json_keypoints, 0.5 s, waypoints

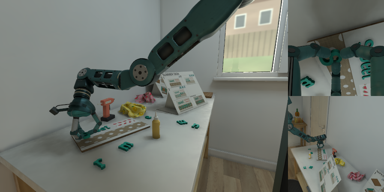R 577 128 32, 0 0 -100, 39 -92 0, 20, tips 0 -20 136, 15 9 135, -15 9 136. Base. Camera 110 451 287, 49 -85 -19, -87 -49 -3
{"arm": {"points": [576.7, 128.3, 152.4, 568.8, 146.5, 32.4, 584.3, 109.5, 32.5], "thumb": [0.0, -19.9, 135.8], "index": [15.2, 8.8, 135.5], "middle": [-15.3, 8.8, 135.5]}, "base": [0.0, 0.0, 0.000]}

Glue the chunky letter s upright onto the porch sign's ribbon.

{"arm": {"points": [576.3, 124.9, 132.5, 571.6, 136.5, 12.5, 581.4, 113.0, 12.5], "thumb": [0.0, -16.5, 133.6], "index": [10.9, 6.2, 133.4], "middle": [-11.1, 6.3, 133.4]}, "base": [0.1, 0.0, 0.000]}
